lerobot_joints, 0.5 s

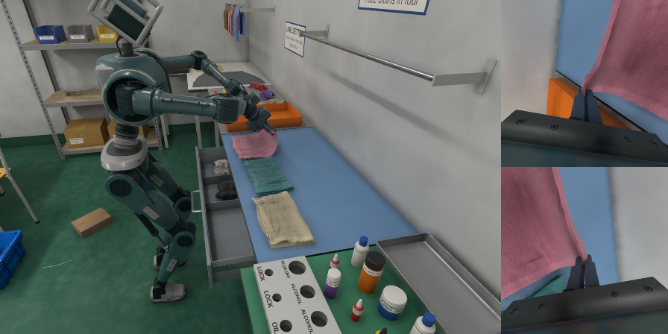R joints 85 18 -103 91 38 -69 -1, 595 -33 917, 71 0 -71, 71 0 71, 4. L joints 89 40 -108 102 37 -59 -5, 595 170 920, 71 1 -70, -70 0 -71, 3. Torso joints 396. Base. Camera 242 -1219 1472, 18 84 -52, 98 -21 0
{"right_j1.pos": 85.2, "right_j2.pos": 18.1, "right_j3.pos": -103.1, "right_j4.pos": 91.1, "right_j5.pos": 38.1, "right_j6.pos": -68.7, "right_j7.pos": -0.5, "right_grip.pos": 4, "left_j1.pos": 89.3, "left_j2.pos": 39.8, "left_j3.pos": -108.1, "left_j4.pos": 102.0, "left_j5.pos": 37.4, "left_j6.pos": -58.7, "left_j7.pos": -5.5, "left_grip.pos": 3, "t1.pos": 395.6, "forward.pos": 0.0, "left.pos": 0.0, "turn_left.pos": 0.0}

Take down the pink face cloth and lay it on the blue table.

{"right_j1.pos": 85.3, "right_j2.pos": 20.4, "right_j3.pos": -104.8, "right_j4.pos": 102.4, "right_j5.pos": 35.4, "right_j6.pos": -74.9, "right_j7.pos": 6.4, "right_grip.pos": 4, "left_j1.pos": 88.1, "left_j2.pos": 44.5, "left_j3.pos": -108.2, "left_j4.pos": 114.3, "left_j5.pos": 32.4, "left_j6.pos": -65.4, "left_j7.pos": 0.7, "left_grip.pos": 3, "t1.pos": 395.2, "forward.pos": -0.1, "left.pos": -0.2, "turn_left.pos": 0.0}
